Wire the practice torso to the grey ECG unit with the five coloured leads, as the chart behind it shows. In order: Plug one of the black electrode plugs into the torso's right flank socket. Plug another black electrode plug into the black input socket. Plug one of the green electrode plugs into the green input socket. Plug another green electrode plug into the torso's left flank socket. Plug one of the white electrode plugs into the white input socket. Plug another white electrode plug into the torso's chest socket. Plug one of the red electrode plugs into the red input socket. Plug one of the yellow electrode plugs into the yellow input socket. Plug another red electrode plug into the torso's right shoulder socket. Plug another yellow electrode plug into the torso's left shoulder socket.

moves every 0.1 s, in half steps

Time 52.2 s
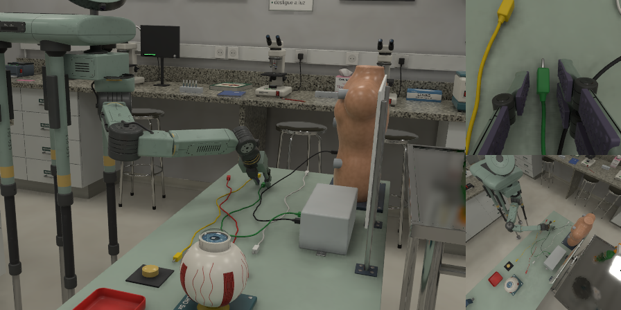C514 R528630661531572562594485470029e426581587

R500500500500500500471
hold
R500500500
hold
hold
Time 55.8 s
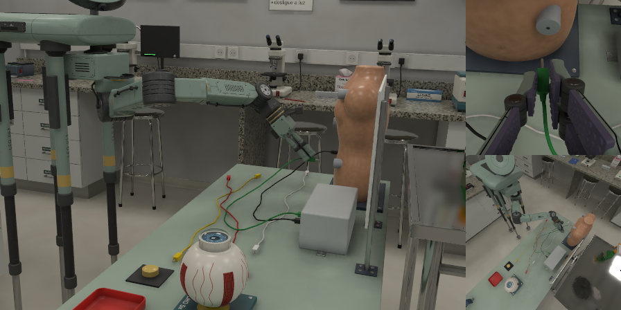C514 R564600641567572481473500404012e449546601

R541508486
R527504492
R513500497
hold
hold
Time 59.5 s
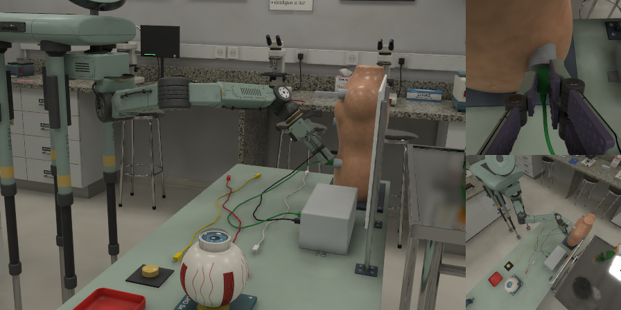C514 R577601637566572477467500406012e458550607

R500500498
hold
R500500500
hold
hold
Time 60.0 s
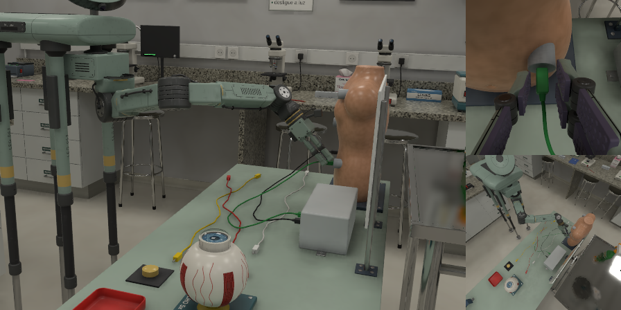C514 R577601636565572477466500406026e458550607

hold
R489496503
R473488508500500500503
R454480511500502500503
R435474510500504500503
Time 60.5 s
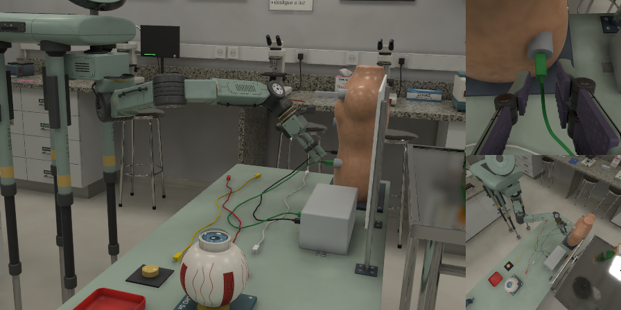C514 R570598638565572476466500406026e455547605

R418472500498512500503
R403472486498522500503e451472475
R405478470496532501503e459490475
R415486454496538501503
R429498439496540501500
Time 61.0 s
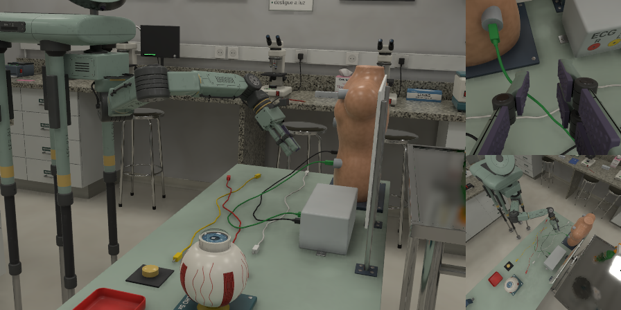C514 R547592632558571459444498417029e443542599

R440504427496542501500
R450510419495542503500
R458512413495542503500
R467516411495540503500
R473518411495540503500
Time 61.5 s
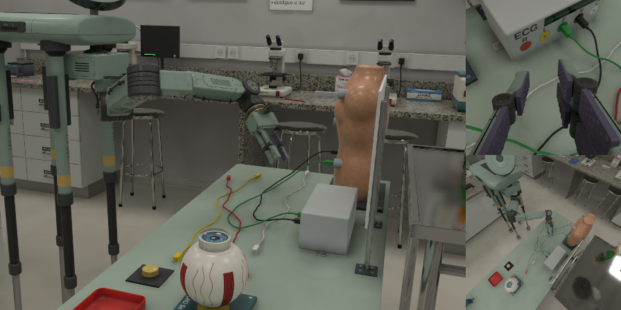C514 R535595610539569439419495442029e438541596

R476522407495542503500
R480522408496540501500
R481524411495540503500
R483524411495540503500
R483526411497538503500
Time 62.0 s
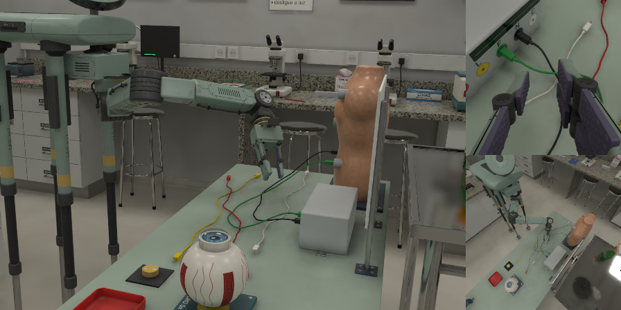C514 R530601586513567427404491475029e440544596

R482528407497540503500e519512507
R483528411497538503500e524512510
R485526412495538503500e528520511
R483530411497538503500
R486532410497538503500
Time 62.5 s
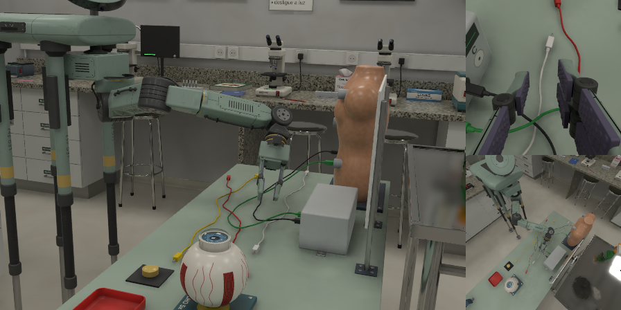C514 R526609562484566427401487511029e446550598

R486534408497536503500
R486538410497534503500
R486538416498524501500
R491534432498512501500
R492526450
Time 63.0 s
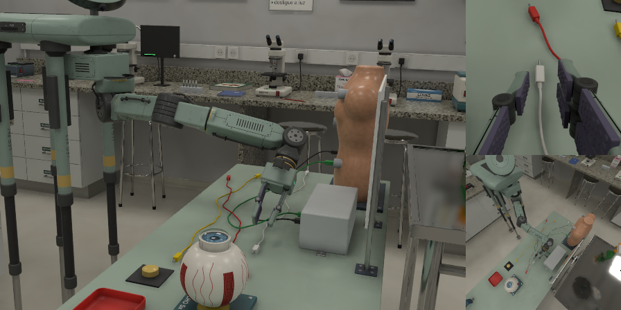C514 R522618541466564432407485533029e456562602

R497518470
hold
R499502496
hold
hold
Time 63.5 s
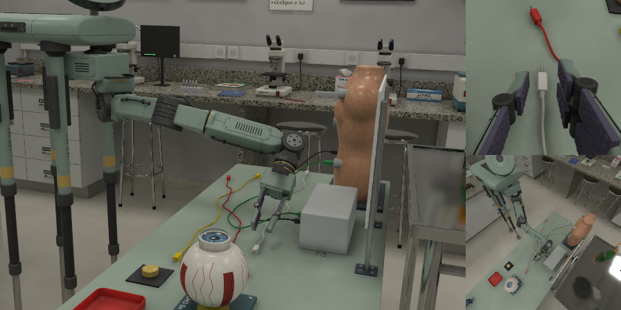C514 R521620539466564431406485532029e456564602

R499508498
R498520493
R493532488
R491538487502498499500
R489536487
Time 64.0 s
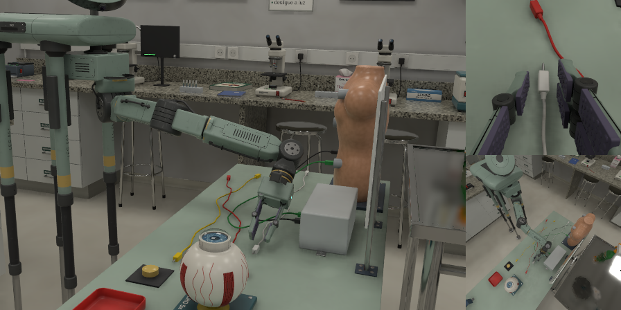C514 R520626537467565431406486531029e455566601

R490530489
R496522493500498500500
R497512497
hold
hold
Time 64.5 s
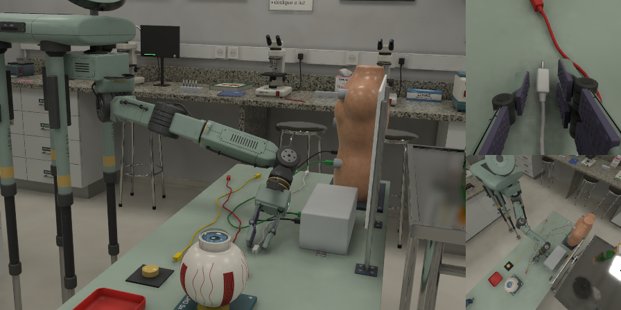C514 R519630535468565431406486530029e454568600

hold
R500502498500500500471
hold
hold
hold
hold
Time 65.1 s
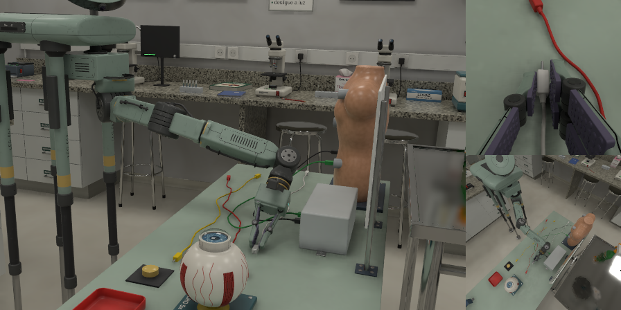C514 R518630535468565431406485530013e454568600

R502504500
hold
hold
hold
hold
